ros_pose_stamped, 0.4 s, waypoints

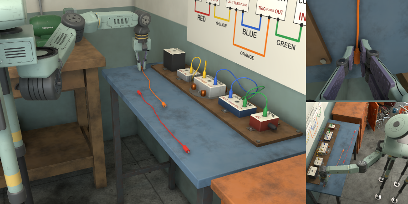R 714 472 21, 2 12 -99, -99 11 0, 12. Base. Camera 235 -1085 542, 30 86 -41, 94 -33 -1
pose: {position: {x: 0.7145, y: 0.4719, z: 0.0210}, orientation: {x: -0.665, y: 0.744, z: 0.039, w: 0.045}}
gripper: {position: 0.0116}
base: {forward: 0.0000, left: 0.0000, turn_left: 0.000}

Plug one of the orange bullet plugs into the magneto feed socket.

pose: {position: {x: 0.7147, y: 0.4718, z: 0.0448}, orientation: {x: -0.665, y: 0.744, z: 0.039, w: 0.046}}
gripper: {position: 0.0000}
base: {forward: -0.0001, left: 0.0000, turn_left: 0.000}
